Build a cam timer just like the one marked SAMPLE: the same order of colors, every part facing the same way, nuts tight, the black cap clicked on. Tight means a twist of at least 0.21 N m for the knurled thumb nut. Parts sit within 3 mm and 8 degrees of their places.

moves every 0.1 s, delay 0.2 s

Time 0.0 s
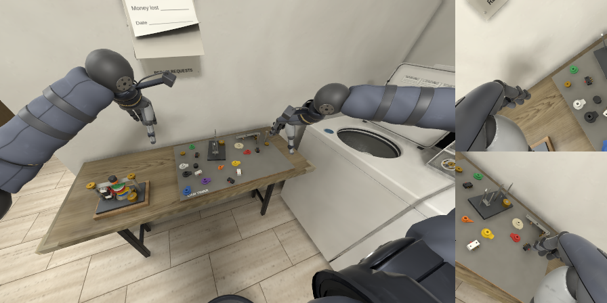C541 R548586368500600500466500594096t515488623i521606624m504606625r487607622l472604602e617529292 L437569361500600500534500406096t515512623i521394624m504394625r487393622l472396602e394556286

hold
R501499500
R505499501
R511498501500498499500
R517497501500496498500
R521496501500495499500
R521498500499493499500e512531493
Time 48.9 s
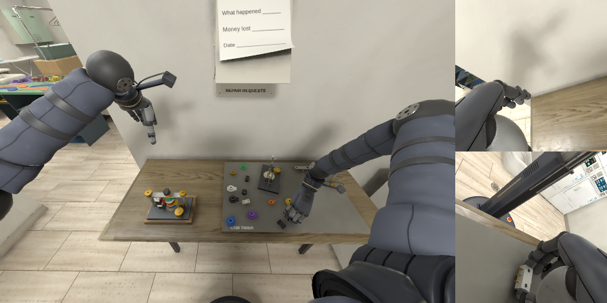C541 R567657334476597508457497410029t515525624i521570625m504568625r488565622l472567610e598541321 L437569361500600500534500406096t515512623i521394624m504394625r487393622l472396602e394557286

R492475518500519500500i499493499r500499500l500499500
R490473523500525500500t501506499
R489473525500528500500t501505499e506483488
R488473526500529500500i500495499
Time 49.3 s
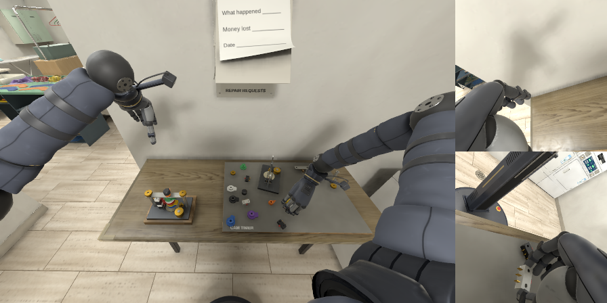C541 R565648340478597513440497420028t515525624i521570626m504567625r488564622l472566609e601536318 L437569361500600500534500406096t515512623i521394624m504394625r487393622l472396602e394557286

R488473527500529500500t501504499m500501500
R488473527500528500500
R488474527500528500500
R488478527500528500500
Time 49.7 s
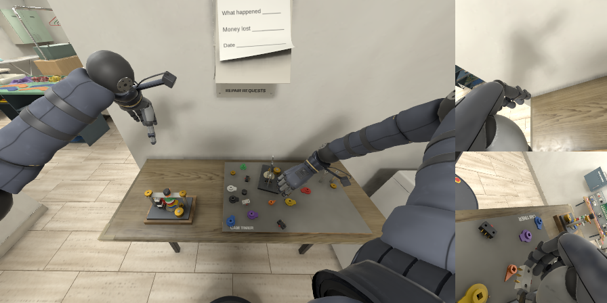C541 R560636352486597521411497454029t515525624i521569626m504567625r488563622l472565609e603528312 L437569361500600500534500406096t515512623i521394624m504394625r487393622l472396602e394557286

R488482527500529500500t502505499i499495499
R488488527501529500500t502507499i499494499m500499500
R488492528501528500500t501508499
R488498527500528500500i500493499
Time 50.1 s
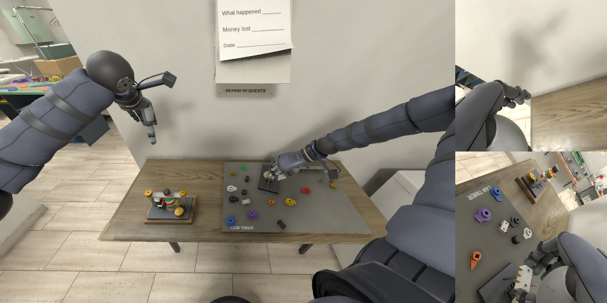C541 R555627364497597525400497497029t515525624i521569626m504568625r488563622l472565609e601521310 L437569361500600500534500406096t515512623i521394624m504394625r487393622l472396602e394557286

R489504526501527500500r500499500l500499500
R492514519501520500500t501505499i500494498
R495521510501511500500t501503499
R499516504501504500500t501502500i500495499
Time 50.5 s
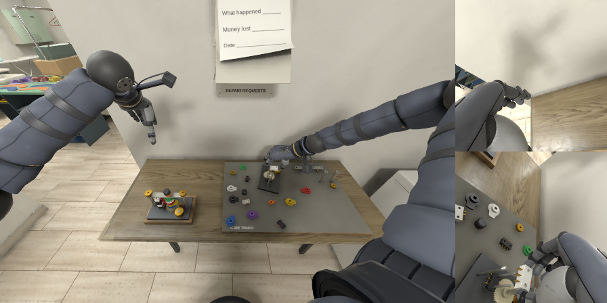C541 R551628376507597524408497538028t515525624i521570626m504567625r488563622l472565609e599521312 L437569361500600500534500406096t515512623i521394624m504394625r487393622l472396602e394557286

Rt501504499m500501500
Rt501507499i499495499m500500501
hold
R499500500500500500500t501506499
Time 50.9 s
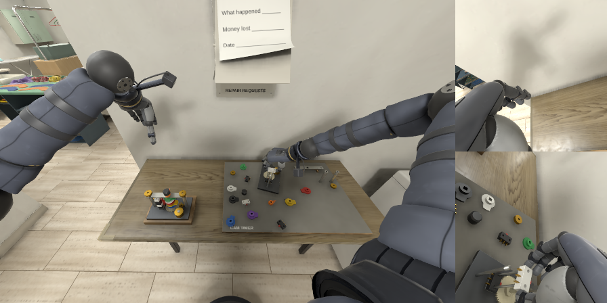C541 R550633378509597524410497544029t516524624i521569626m504567625r488563622l472564609e599527315 L437569361500600500534500406096t515512623i521394624m504394625r487393622l472396602e394557286

Rt500504499i500495499m500500499
R500501501499500501500t500503499i500496499
R499501501498500501500t500502500m500501500
R499502500498500501500t501505499i500495499
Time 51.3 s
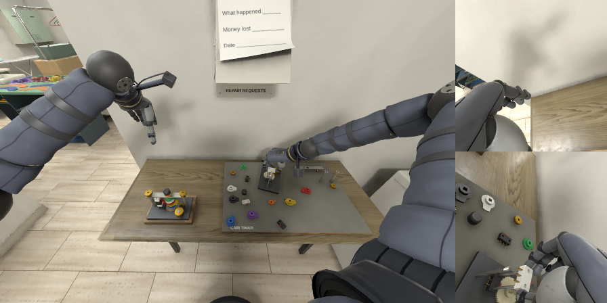C541 R550633378508597524410497544029t515524624i521569626m504567625r488563622l472564609e600528315 L437569361500600500534500406096t515512623i521394624m504394625r487393622l472396602e394557286

R499505500t501508499i500494499m500499500
R499507500
R501507500
R501505500t500505499i500494499
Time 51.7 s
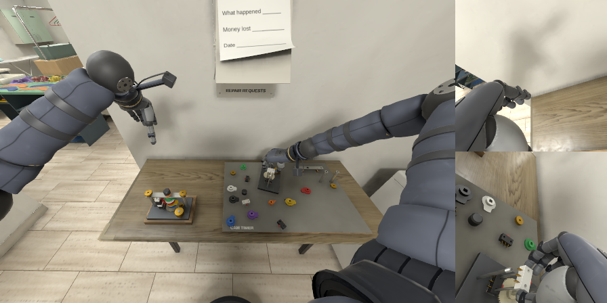C541 R550635378507597522410497544029t515525624i521569626m504567625r488563622l472564609e599528316 L437569361500600500534500406096t515512623i521394624m504394625r487393622l472396602e394557286

Rt501504499i500495499m500501500
Rt501503499
R501503500t501503500
Rt501504499
